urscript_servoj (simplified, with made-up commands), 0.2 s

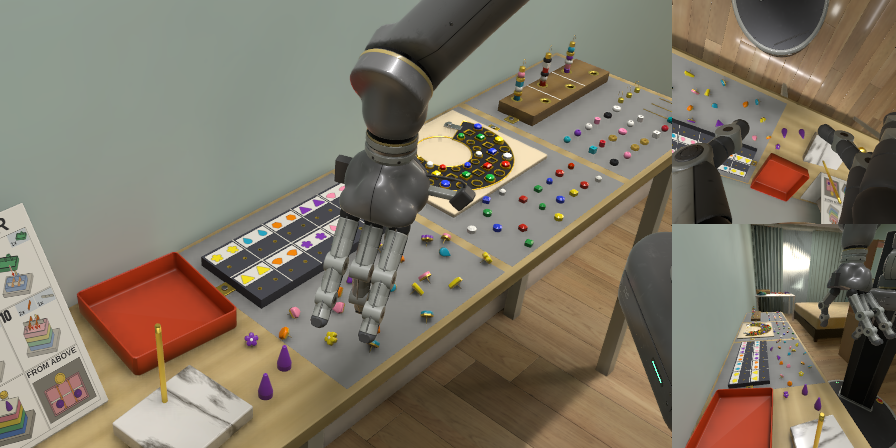R joints 15 15 -3 129 -10 43 -99, 442 -129 216, 0 0 -100, 38 93 0, 94, tips 0 -60 176, 30 125 157, 0 58 178, -30 121 160. Torso joints 834. Base. Camera 529 758 939, -3 -81 -59, -100 0 5
servoj([0.2699, 0.2580, -0.0595, 2.2440, -0.1709, 0.7434, -1.7207])
rq_move(97)
set_thumb([0.000, -0.060, 0.176])
set_index([0.030, 0.125, 0.157])
set_middle([0.000, 0.058, 0.178])
set_ring([-0.030, 0.121, 0.160])
set_torso([0.834])
set_base([0.000, 0.000, 0.0000])

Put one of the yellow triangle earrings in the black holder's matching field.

servoj([0.2695, 0.2571, -0.0596, 2.2451, -0.1714, 0.7422, -1.7196])
rq_move(96)
set_thumb([0.000, -0.061, 0.175])
set_ring([-0.030, 0.125, 0.156])
set_base([0.000, 0.000, -0.1162])
